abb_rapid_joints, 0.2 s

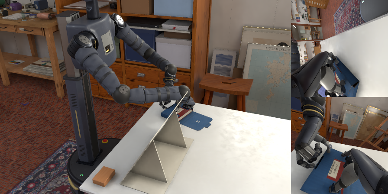R joints 53 22 -62 63 92 -65 -34, 552 -48 780, -34 14 -93, 42 91 -2, 73, tips 14 -12 122, 15 107 123, 6 43 74, -10 40 66, -21 39 59. L joints 35 28 -57 95 74 -54 -108, 490 -7 772, 58 -37 -72, 66 73 16, 39, tips 13 -10 114, 15 -84 116, 6 -43 74, -10 -40 66, -21 -40 60. Torso joints 672. Base. Camera 829 -1519 1666, -28 84 -47, 96 29 -4
T_ROB_R: MoveAbsJ [52.8,22.5,-61.7,63.4,92.3,-65.0,-34.1], vmax, fine, tool0;
T_ROB_R: g_MoveTo 72.7;
T_ROB_R: Set_thumb [14.5,-12.4,122.0];
T_ROB_R: Set_index [15.2,107.4,122.9];
T_ROB_R: Set_middle [5.9,43.3,74.1];
T_ROB_R: Set_ring [-9.6,39.9,66.2];
T_ROB_R: Set_little [-21.3,39.2,59.3];
T_ROB_L: MoveAbsJ [34.7,28.2,-57.1,94.9,74.1,-54.2,-108.4], vmax, fine, tool0;
T_ROB_L: g_MoveTo 38.8;
T_ROB_L: Set_thumb [12.8,-9.9,114.3];
T_ROB_L: Set_index [14.9,-84.1,115.6];
T_ROB_L: Set_middle [5.9,-43.4,74.4];
T_ROB_L: Set_ring [-10.3,-39.7,66.0];
T_ROB_L: Set_little [-21.4,-39.5,59.6];
Set_torso [672.1];
Set_base [0.0,0.0,0.0];

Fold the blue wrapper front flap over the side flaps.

T_ROB_R: MoveAbsJ [51.9,22.3,-61.2,62.4,93.0,-64.4,-35.8], vmax, fine, tool0;
T_ROB_R: g_MoveTo 57.9;
T_ROB_R: Set_thumb [11.9,-7.0,122.9];
T_ROB_R: Set_index [15.3,109.4,121.6];
T_ROB_R: Set_middle [5.9,43.3,74.2];
T_ROB_R: Set_ring [-9.6,40.0,66.3];
T_ROB_R: Set_little [-20.9,39.3,59.0];
T_ROB_L: MoveAbsJ [34.6,27.6,-57.1,93.1,75.5,-54.2,-109.7], vmax, fine, tool0;
T_ROB_L: g_MoveTo 39.5;
T_ROB_L: Set_thumb [22.4,-9.6,115.5];
T_ROB_L: Set_index [15.4,-84.7,116.2];
T_ROB_L: Set_middle [6.0,-44.1,74.2];
T_ROB_L: Set_ring [-10.4,-39.9,66.1];
T_ROB_L: Set_little [-21.2,-39.0,60.3];
Set_torso [671.2];
Set_base [-0.1,0.0,0.0];
